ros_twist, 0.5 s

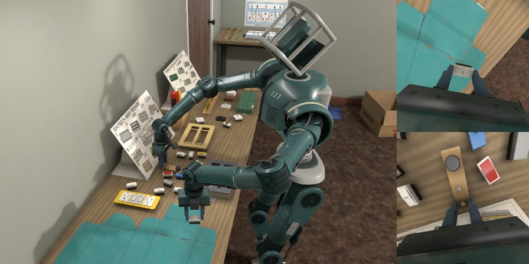R 586 -141 31, 0 -1 -100, 44 90 -1, 25. L 448 309 113, 0 0 -100, -100 0 0, 44. Base. Camera 467 1213 1047, -4 -85 -53, -100 5 -2

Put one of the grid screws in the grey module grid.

right_twist: {linear: {x: 0.001, y: -0.001, z: -0.001}, angular: {x: 0.00, y: 0.00, z: 0.00}}
right_gripper: {position: 0.000}
left_twist: {linear: {x: 0.000, y: 0.000, z: 0.000}, angular: {x: 0.00, y: 0.00, z: 0.00}}
left_gripper: {position: 0.030}
cmd_vel: {linear: {x: 0.000, y: 0.000}, angular: {z: 0.000}}
